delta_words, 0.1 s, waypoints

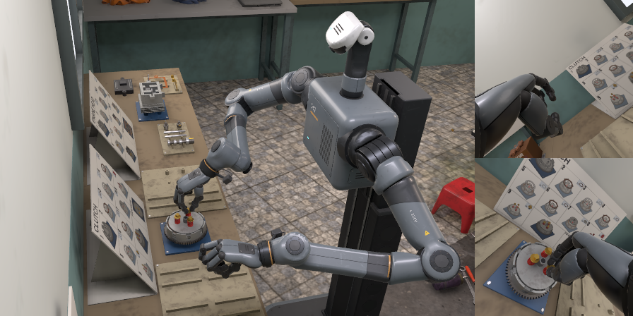R -114 1059 1299, -5 100 -2, -98 -5 -20, 3, tips 17 37 123, 24 56 125, 6 58 125, -14 42 57. L -35 956 937, -65 75 -4, 75 66 5, 13, tips 17 -26 108, 26 -67 110, 6 -44 75, -13 -40 67. Base. Camera 1154, 2 55 83, 100 -4 0

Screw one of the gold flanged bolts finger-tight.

R down 1 near 1 cw 12 close 3t502520492i499488495m500488494r500500500 L near 1 tipaway 0t500500500i500500500m500500500r500500499 B500500500
